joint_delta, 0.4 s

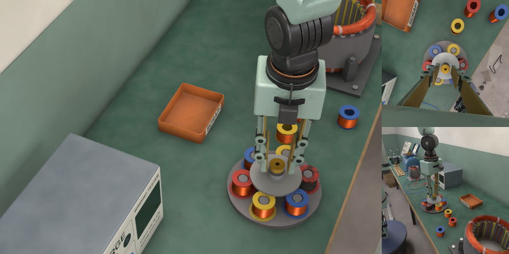R joints -48 39 128 0 12 -150, 424 441 101, 0 0 -100, 31 -95 0, 41. Torso joints 146. Camera -368 262 1066, 61 29 -74, 42 -91 -1

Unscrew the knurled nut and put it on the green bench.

R500501500502499881500
